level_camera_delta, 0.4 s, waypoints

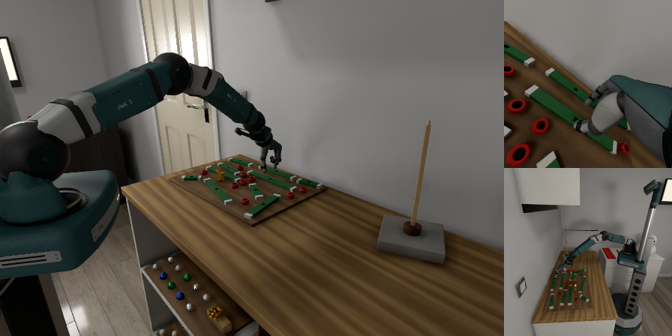R 53 430 1149, -9 99 10, 75 0 67, 24, tips 15 20 125, 15 74 125, 6 43 75. Base. Camera 1322, -1 35 94, 100 4 0

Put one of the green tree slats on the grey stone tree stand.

R498543503500500500501t500499500i499500500m500500500 B500500500
